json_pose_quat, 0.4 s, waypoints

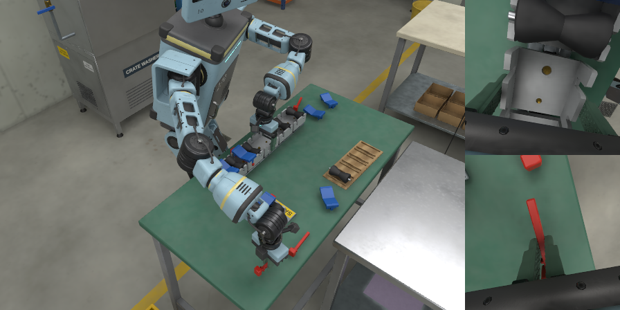R 488 -638 53, 0 1 -100, 88 -47 0, 9. L 301 -108 57, 0 -1 -100, -94 34 0, 91. Base. Camera 639 -1271 1150, -27 67 -69, 93 36 -3
{"right": {"position": [0.488, -0.638, 0.053], "rotation": [0.003, -0.858, -0.513, -0.001], "gripper": 0.009}, "left": {"position": [0.301, -0.108, 0.057], "rotation": [0.003, 0.573, -0.820, 0.004], "gripper": 0.091}, "base": [0.000, 0.000, 0.000]}

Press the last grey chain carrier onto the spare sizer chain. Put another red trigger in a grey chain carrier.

{"right": {"position": [0.490, -0.639, 0.053], "gripper": 0.000}, "left": {"position": [0.301, -0.107, 0.058], "rotation": [0.001, 0.572, -0.820, 0.003], "gripper": 0.080}}
